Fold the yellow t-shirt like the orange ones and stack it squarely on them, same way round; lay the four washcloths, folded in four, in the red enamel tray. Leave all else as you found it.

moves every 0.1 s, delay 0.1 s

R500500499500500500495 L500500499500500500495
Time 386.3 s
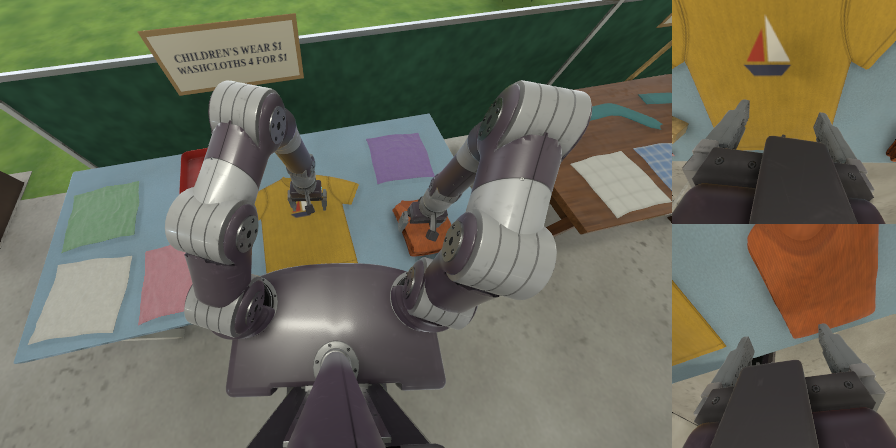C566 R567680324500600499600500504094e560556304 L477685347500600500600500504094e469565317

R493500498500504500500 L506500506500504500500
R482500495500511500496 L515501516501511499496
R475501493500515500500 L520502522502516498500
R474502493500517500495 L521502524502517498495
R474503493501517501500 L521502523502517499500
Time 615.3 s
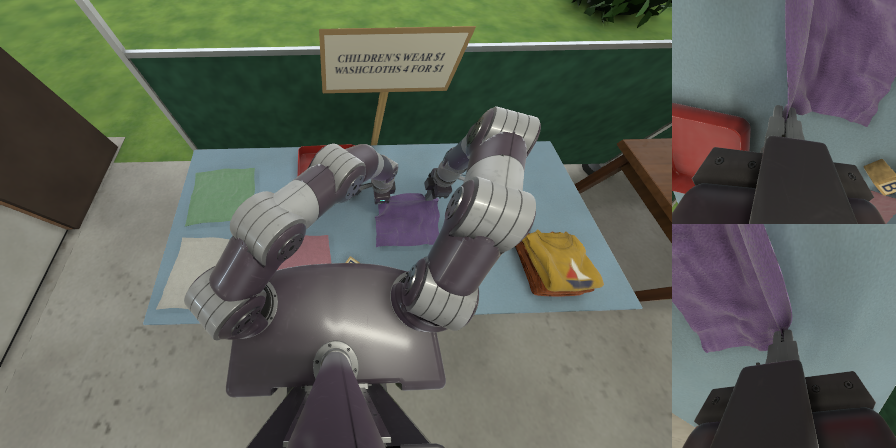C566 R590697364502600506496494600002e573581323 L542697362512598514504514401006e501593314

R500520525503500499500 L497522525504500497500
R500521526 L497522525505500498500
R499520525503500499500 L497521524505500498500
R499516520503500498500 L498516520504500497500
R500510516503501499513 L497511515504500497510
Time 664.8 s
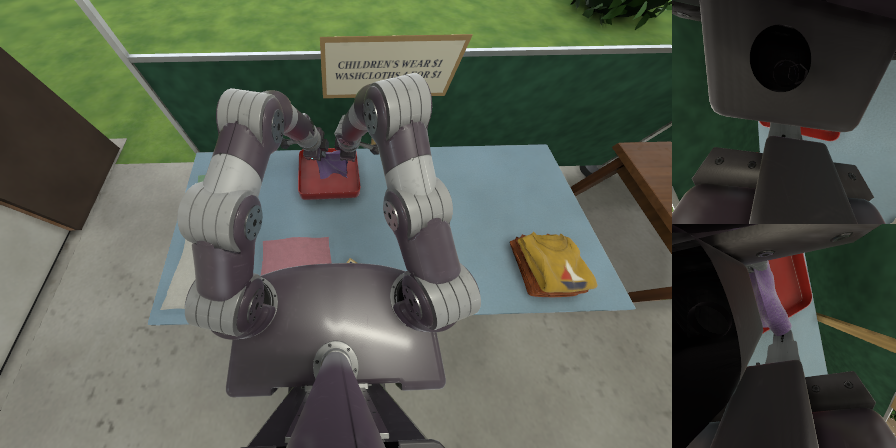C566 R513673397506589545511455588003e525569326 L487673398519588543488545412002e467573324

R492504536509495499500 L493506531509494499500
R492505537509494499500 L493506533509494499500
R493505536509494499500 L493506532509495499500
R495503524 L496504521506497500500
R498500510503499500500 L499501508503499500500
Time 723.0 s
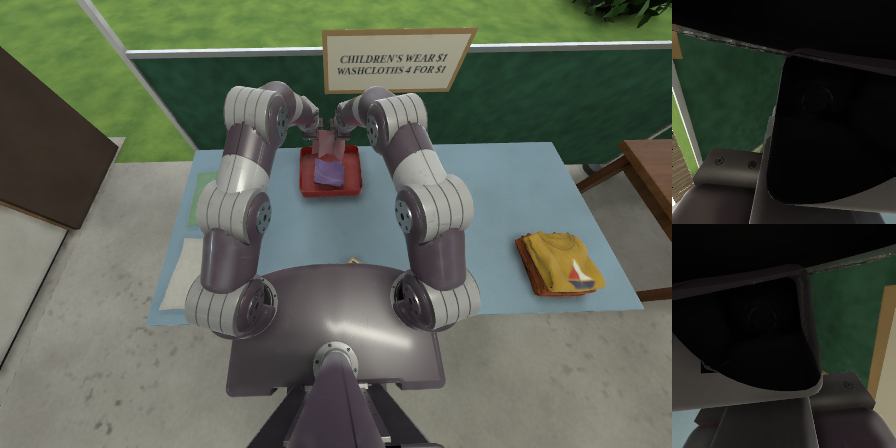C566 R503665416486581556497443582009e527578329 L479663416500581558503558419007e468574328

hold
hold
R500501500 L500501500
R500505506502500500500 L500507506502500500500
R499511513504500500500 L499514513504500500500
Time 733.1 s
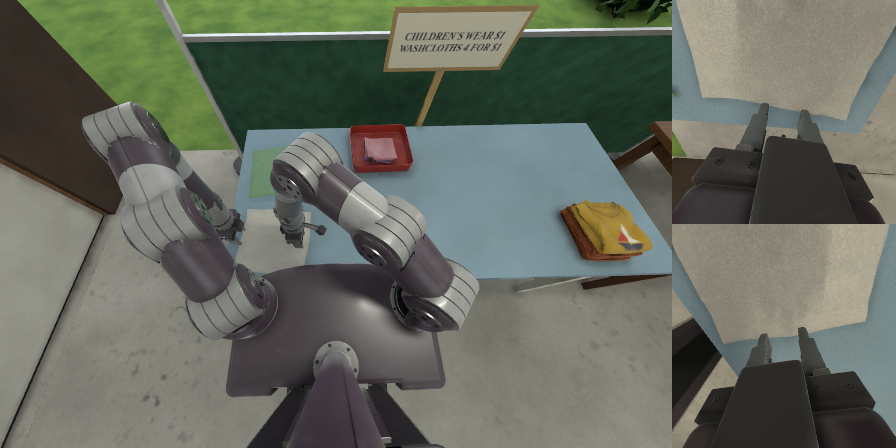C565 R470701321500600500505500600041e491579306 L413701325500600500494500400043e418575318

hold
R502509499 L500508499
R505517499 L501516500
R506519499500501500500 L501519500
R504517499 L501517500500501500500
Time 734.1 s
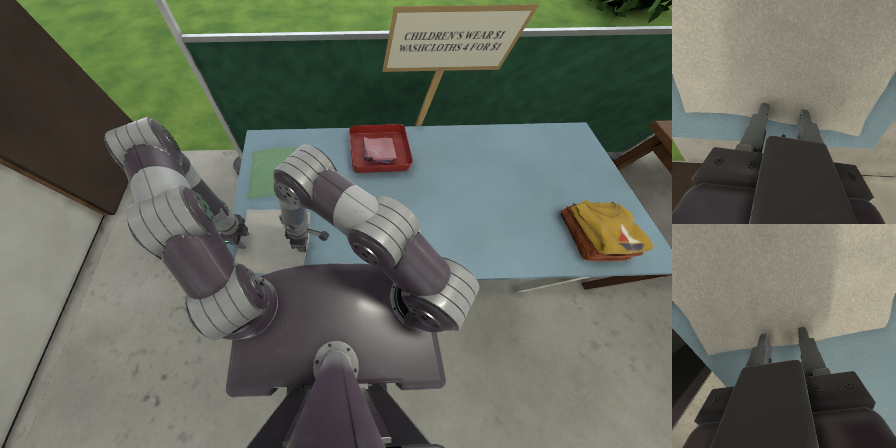C566 R471712321500600500506500600041e488588308 L413712325501600500494500400043e416585321

R501506500 L500506499500500501497
hold
L500506499500500500500
hold
hold
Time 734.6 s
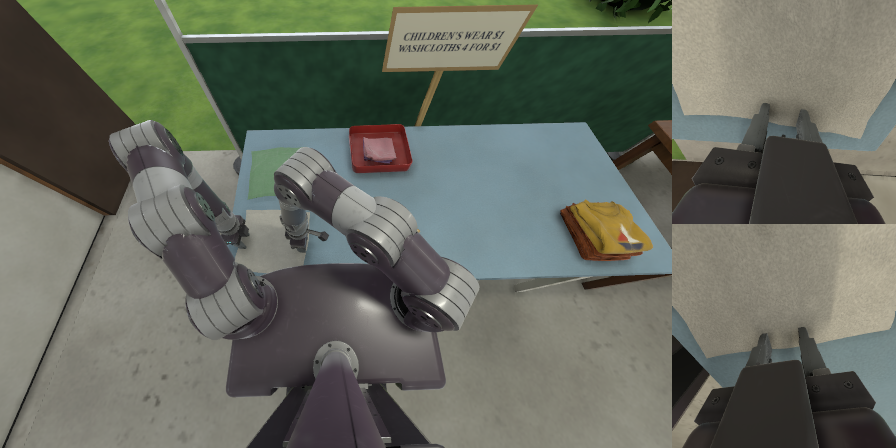C565 R471713321500600500506500600041e487590309 L412713326499600500494500400041e415586322

hold
hold
R501505500500500500496 L500506500500500500496
hold
hold
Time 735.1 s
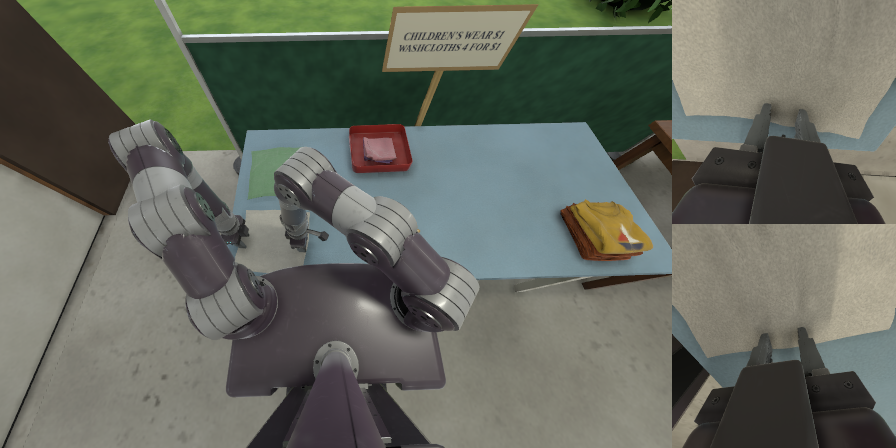C565 R471713321500600500506500600037e487590309 L412713326499600500494500400037e415586322

hold
R501505499500500500496 L501506500500500499496
hold
hold
hold
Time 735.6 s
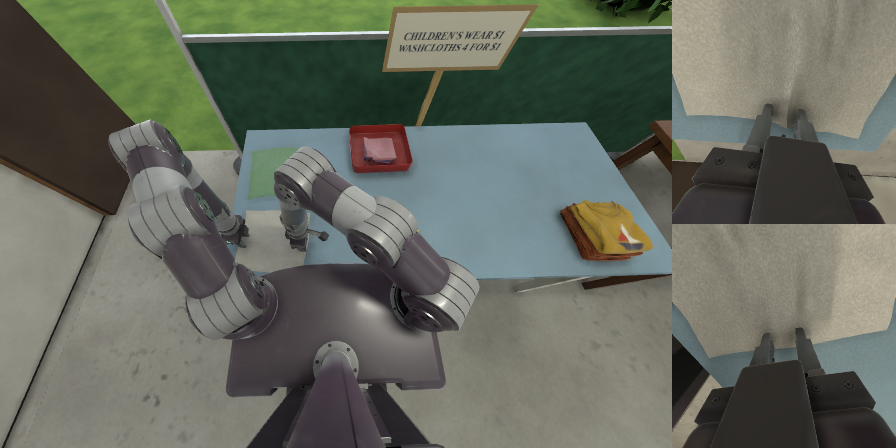C565 R471713321500600500506500600033e487590309 L413713326500600500494500400034e415586322

R501505500500500500495 L501506499500500500495
hold
hold
hold
R500505500500500500496 L501506499500500499496
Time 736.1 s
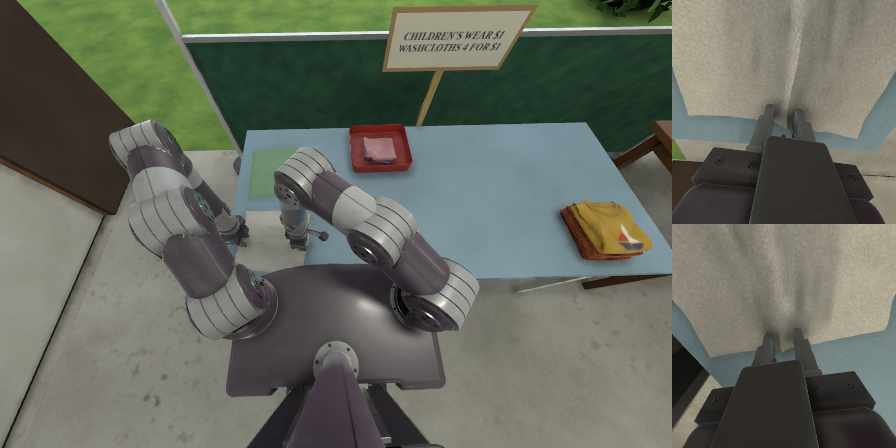C565 R471713321500600500506500600029e487590309 L413713326499600500494500400029e415586322

hold
hold
hold
R501505500500500500496 L501506500500500500495
hold
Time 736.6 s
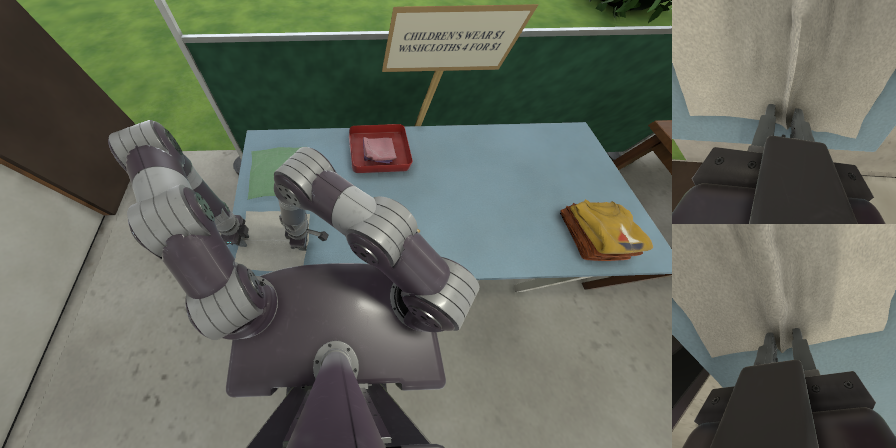C565 R471713321500600500506500600022e487590309 L413713326500600500494500400021e415586322

hold
hold
R500505499500500500495 L500506499500500500496
hold
hold
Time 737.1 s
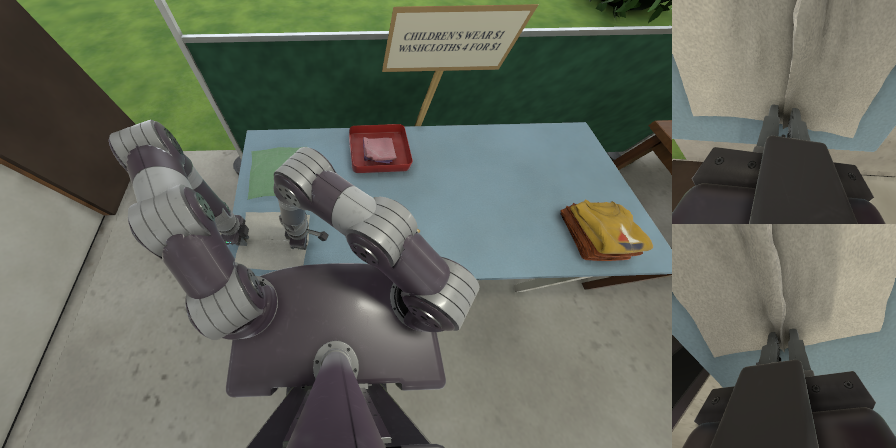C565 R470713321500600500506500600017e487590309 L413713326499600500494500400017e415586322

hold
R501505500500500501496 L501506499500500499495
hold
R501505500500500500500
hold
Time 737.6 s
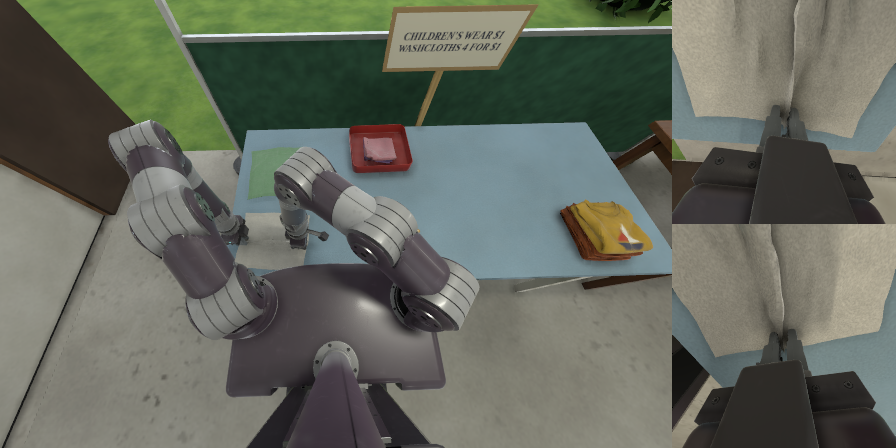C565 R471713321500600500506500600013e487590309 L413713326500600501494501400013e415586322

R500505500500500500494 L501506500499500500493
R500505500500500500494 L501506500499500500493
hold
hold
hold
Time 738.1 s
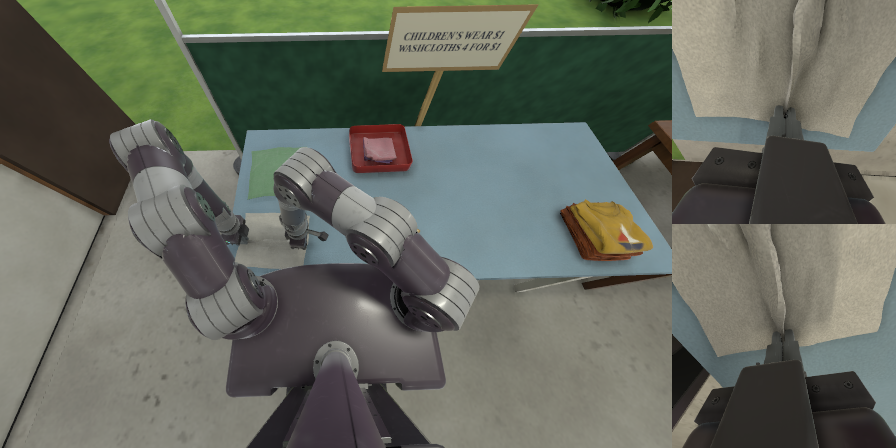C565 R471713321500600500506500600005e487590309 L413713326499600500494500400005e416586322

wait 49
R501499500 L501500501
R501492501 L501493501
R500485501500500500495 L501486501500500500495
R501481500 L502481500
R502479501 L503479500
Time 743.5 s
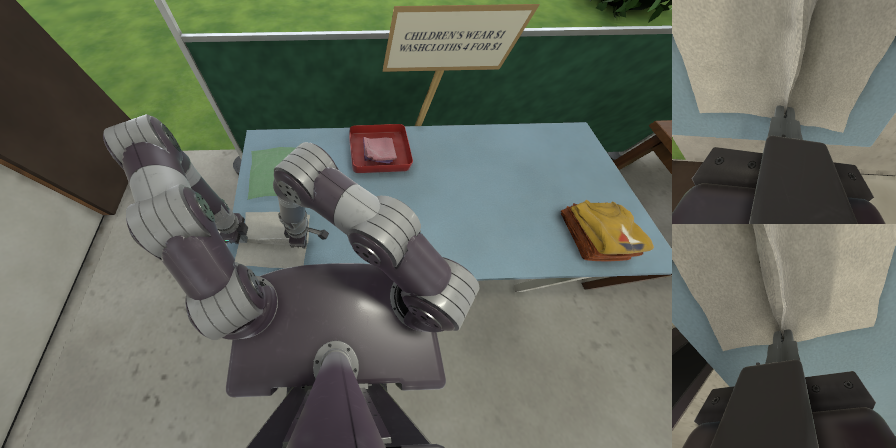C566 R471709321500600500506500600002e489586308 L413709325500600500494500400002e417583321

R504478502500499500500 L504477501
R507476503 L507475501500499500500
R510474503500498500500 L510473501500498500500
R514473504 L513473500
R516475505500499500500 L515475500499499500500
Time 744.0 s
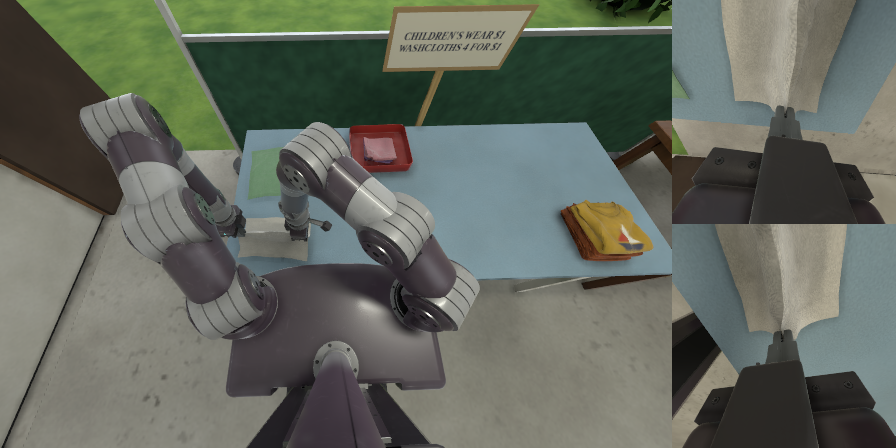C566 R474696323500600500504500600002e493575306 L417695326500600501496501400002e421571317

R516479505500498500500 L516479501499498500500
R516482504 L516482500499497500500
R517485504500498499500 L517485499
R519486504500497499500 L519486499500498500500
R521487504500497500500 L521488500500497500500
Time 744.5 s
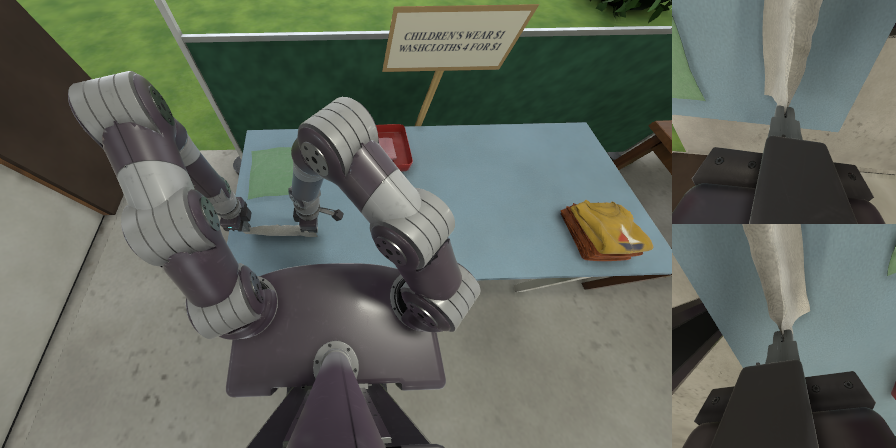C566 R483685325500600500501500600002e502564306 L425685326500600500499500400002e430560314

R522489505500498500500 L522489499
R524491505500498499500 L523491498500498499500
R523493504500497499500 L523493498500498499500
R514496502 L515496499
R506500500 L506499499500499500500
